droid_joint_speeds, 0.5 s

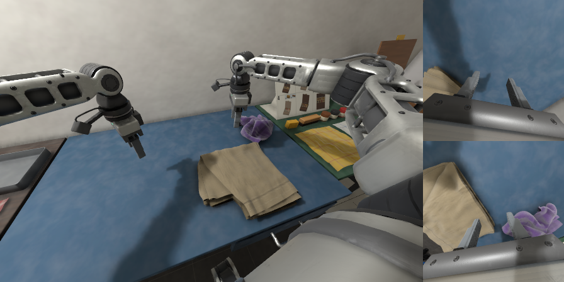R joints 96 56 -97 82 -86 89 -39, 500 -353 944, 0 0 -100, 90 -43 0, 56. L joints 98 11 -99 72 100 -85 -14, 504 23 952, 0 0 -100, 96 29 0, 59. Torso joints 387. Base. Head -28 42. Camera 114 -39 1267, 66 -35 -67, -47 -88 0

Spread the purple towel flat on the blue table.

[-0.04, 0.15, 0.00, -0.11, -0.02, -0.03, 0.33, 0.49, 0.00, 0.00, 0.00, 0.00, 0.00, 0.00, 0.00, 0.47, 0.000, 0.000, 0.000, 0.000, 0.00, 0.00]
